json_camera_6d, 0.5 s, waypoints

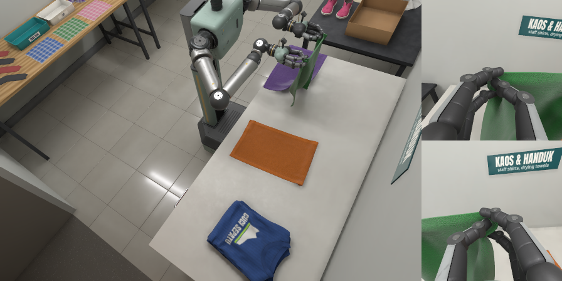R 451 -383 1328, 84 43 -33, -53 76 -37, 2, tips 0 -9 142, 23 -11 141, 0 11 149, -23 -7 141. L 568 -540 1416, 83 45 -32, -55 74 -39, 0, tips 0 7 143, 23 11 141, 0 -11 148, -23 7 141. Base. Camera 2266, -14 -52 -84
{"right": {"position": [0.451, -0.383, 1.328], "rotation": [-0.088, -0.490, -0.868, -0.535, 0.758, -0.374], "gripper": 0.002, "thumb": [0.000, -0.009, 0.142], "index": [0.023, -0.011, 0.141], "middle": [0.000, 0.011, 0.149], "ring": [-0.023, -0.007, 0.141]}, "left": {"position": [0.568, -0.540, 1.416], "rotation": [-0.066, -0.498, -0.865, -0.548, 0.742, -0.385], "gripper": 0.000, "thumb": [0.000, 0.007, 0.143], "index": [0.023, 0.011, 0.141], "middle": [0.000, -0.011, 0.148], "ring": [-0.023, 0.007, 0.141]}, "base": [0.000, 0.000, 0.000]}

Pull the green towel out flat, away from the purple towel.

{"right": {"position": [0.451, -0.382, 1.326], "rotation": [-0.090, -0.489, -0.868, -0.539, 0.757, -0.371], "gripper": 0.000, "thumb": [0.000, 0.008, 0.133], "index": [0.023, -0.012, 0.140], "middle": [0.000, -0.008, 0.140], "ring": [-0.023, -0.009, 0.140]}, "left": {"position": [0.569, -0.541, 1.416], "rotation": [-0.068, -0.498, -0.864, -0.546, 0.744, -0.386], "gripper": 0.000, "thumb": [0.000, -0.011, 0.133], "index": [0.023, 0.011, 0.141], "middle": [0.000, 0.007, 0.140], "ring": [-0.023, 0.007, 0.141]}, "base": [0.000, 0.000, 0.000]}
